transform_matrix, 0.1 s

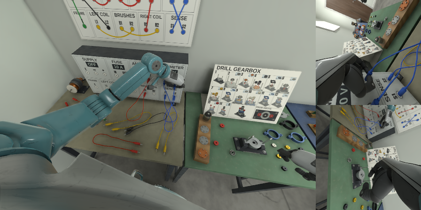R 376 -371 163, 30 -26 -92, 66 75 0, 11, tips 18 28 106, 17 66 108, 6 43 74. L 597 118 183, 47 10 -88, -21 98 0, 2, tips 17 -34 106, 19 -57 108, 6 -45 63. Base. Head 21 51. Camera 109 28 619, 59 23 -77, 36 -93 0
right matrix: -0.693 0.656 0.299 0.376 0.604 0.755 -0.256 -0.371 -0.393 0.003 -0.919 0.163; gripper: 0.011; thumb: 0.018 0.028 0.106; index: 0.017 0.066 0.108; middle: 0.006 0.043 0.074
left matrix: -0.859 -0.205 0.469 0.597 -0.180 0.979 0.099 0.118 -0.479 0.001 -0.878 0.183; gripper: 0.002; thumb: 0.017 -0.034 0.106; index: 0.019 -0.057 0.108; middle: 0.006 -0.045 0.063
base: 0.000 0.000 0.000
head: 0.370 0.882

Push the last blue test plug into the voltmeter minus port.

right matrix: -0.693 0.656 0.299 0.376 0.604 0.755 -0.256 -0.371 -0.393 0.003 -0.920 0.163; thumb: 0.018 0.028 0.107; index: 0.017 0.066 0.107; middle: 0.006 0.043 0.073
left matrix: -0.888 -0.205 0.412 0.601 -0.185 0.979 0.090 0.119 -0.422 0.004 -0.907 0.183; gripper: 0.000; thumb: 0.018 -0.039 0.104; index: 0.020 -0.052 0.105
